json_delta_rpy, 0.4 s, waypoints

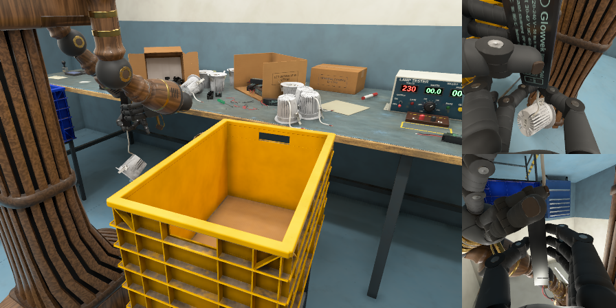R 313 14 811, -36 91 -19, -93 -36 1, 20, tips 0 -20 145, 23 17 146, 0 17 146, -23 18 146. L 304 24 738, -78 -52 -36, -55 83 -1, 0, tips 0 8 144, 23 -78 145, 0 -7 147, -23 -80 145. Camera -514 -957 1172, 78 47 -42, 51 -86 0

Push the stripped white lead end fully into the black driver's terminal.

{"right": {"position": {"x": -0.6, "y": -0.5, "z": -0.3}, "rotation": {"roll": 0.0, "pitch": 0.0, "yaw": -0.1}, "grip": 0.04, "thumb": {"thumb_x": 0.0, "thumb_y": 29.9, "thumb_z": -14.9}, "index": {"index_x": 0.0, "index_y": -17.1, "index_z": -7.0}, "middle": {"middle_x": 0.0, "middle_y": -17.1, "middle_z": -7.0}, "ring": {"ring_x": 0.0, "ring_y": -16.4, "ring_z": -6.5}}, "left": {"position": {"x": 0.4, "y": -0.2, "z": 1.0}, "rotation": {"roll": 0.0, "pitch": 0.1, "yaw": -0.1}, "thumb": {"thumb_x": 0.0, "thumb_y": -29.0, "thumb_z": -18.7}, "index": {"index_x": 0.0, "index_y": 0.1, "index_z": 0.1}, "middle": {"middle_x": 0.0, "middle_y": 43.8, "middle_z": -34.1}, "ring": {"ring_x": 0.0, "ring_y": 0.3, "ring_z": 0.1}}}
